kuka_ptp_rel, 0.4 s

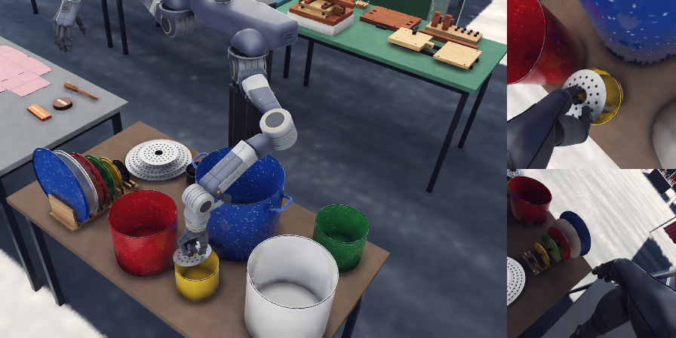R joints 88 97 -65 91 112 -89 -26, 403 -403 521, -12 -8 -99, 81 57 -14, 96, tips 15 -12 123, 21 106 124, 4 106 125, -13 107 122, -28 104 102. L joints 66 81 -113 61 96 -62 -95, 460 504 187, 5 56 -83, -3 83 56, 31, tips 23 -76 101, 23 -132 109, 4 -111 125, -10 -38 59, -21 -37 54. Torso joints 670. Base. Camera 987 1302 1345, -51 -58 -64, -78 63 5

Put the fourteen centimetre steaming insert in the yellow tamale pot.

L: PTP_REL {A1 0.64, A2 -1.11, A3 -0.25, A4 -0.82, A5 -0.48, A6 0.63, A7 -1.18}
L: SET_index({index_x -4.6, index_y 4.0, index_z 4.7})
L: SET_middle({middle_x 4.0, middle_y -7.6, middle_z -1.5})
